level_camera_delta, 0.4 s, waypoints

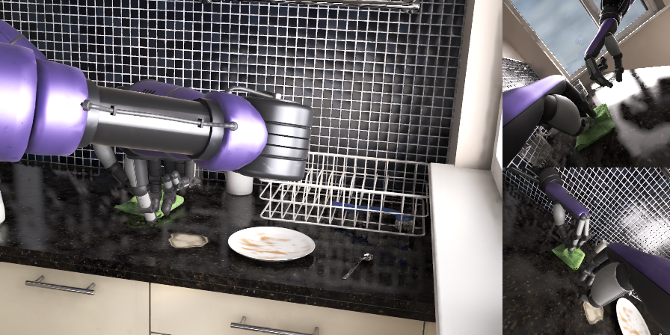R -207 549 1546, 6 98 17, 31 -17 93, 23, tips 26 57 218, 41 106 219, 11 106 219, -17 70 115, -37 68 104. L -267 562 1733, 47 86 -20, -79 51 33, 0, tips 26 -67 218, 43 -89 220, 11 -90 219, -18 -75 99, -39 -73 89. Camera 614, 1 27 96, 100 -4 0

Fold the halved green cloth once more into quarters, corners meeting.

R500500499500500500499t500499500i500501500m500500500r500501499l500500500 L498501499508500520525t500511501i499480500m500483500r500505510l501503509
